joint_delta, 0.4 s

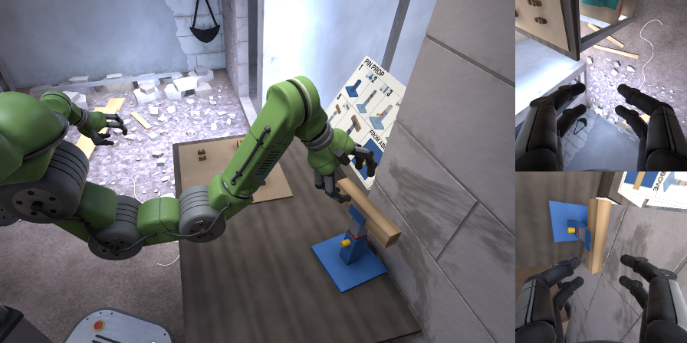R joints 62 27 53 71 115 151 96, 340 -715 346, 24 -54 -80, 66 -51 55, 56, tips 18 -36 146, 18 36 146, -18 36 147, -18 -36 147. L joints -10 -16 53 93 37 -112 0, 570 106 144, 61 -12 -78, -51 70 -50, 46, tips 18 31 147, 18 -31 147, -18 -31 146, -18 31 146. Torso joints 658. Base. Camera -197 -653 825, 71 20 -67, 28 -96 1

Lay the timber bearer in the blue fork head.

R523493520501509522478501t500500500i500500500m500500500r500499500 L500500500500499500500501i500499500m500501500r500500500 B500500500
